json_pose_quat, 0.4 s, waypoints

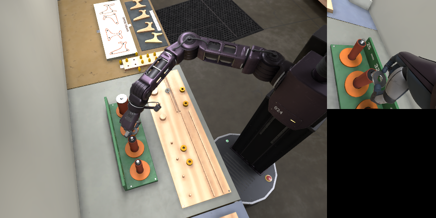R 571 -382 158, -2 -1 -100, 97 23 -2, 18, tips 14 17 91, 14 59 92, 5 38 54, -8 36 47, -19 36 43. Base. Camera 761 17 1028, -35 -39 -85, -75 66 1
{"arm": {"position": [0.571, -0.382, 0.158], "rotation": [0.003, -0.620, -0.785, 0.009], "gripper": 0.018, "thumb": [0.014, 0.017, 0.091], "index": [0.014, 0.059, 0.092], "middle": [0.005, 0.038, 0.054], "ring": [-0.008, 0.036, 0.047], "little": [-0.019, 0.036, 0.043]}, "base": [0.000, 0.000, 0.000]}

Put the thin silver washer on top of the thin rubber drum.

{"arm": {"position": [0.592, -0.373, 0.161], "rotation": [0.000, -0.620, -0.784, 0.008], "gripper": 0.003, "thumb": [0.014, 0.029, 0.087], "index": [0.016, 0.048, 0.088], "middle": [0.005, 0.038, 0.053], "ring": [-0.008, 0.036, 0.048], "little": [-0.018, 0.036, 0.043]}}
